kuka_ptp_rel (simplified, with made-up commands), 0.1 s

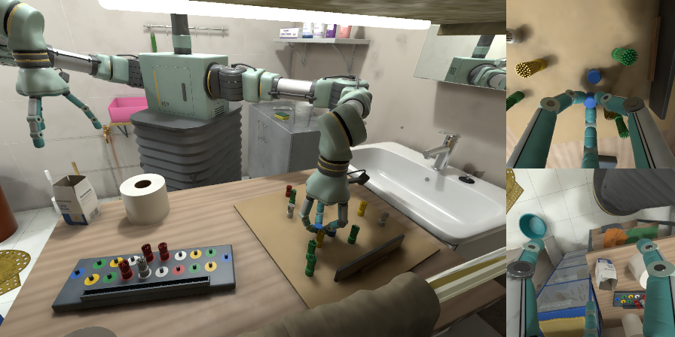R joints 105 25 -83 103 -117 124 127, 449 -81 202, 0 0 -100, 0 100 0, 142, tips 0 -82 147, 71 41 147, -71 41 147. L joints 82 92 -84 98 -124 106 42, 341 586 40, 0 0 -100, 35 94 0, 15, tips 0 15 146, 14 -8 146, -14 -8 146. Torso joints 257. Base. Camera 784 590 413, -81 -32 -48, -38 92 3

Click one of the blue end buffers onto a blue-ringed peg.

R: PTP_REL {A1 -0.01, A2 0.00, A3 -0.03, A4 -0.06, A5 0.00, A6 -0.01, A7 -0.06}
L: PTP_REL {A1 0.74, A2 -1.45, A3 1.30, A4 0.71, A5 -1.40, A6 2.98, A7 0.60}
L: GRIP(0.4)
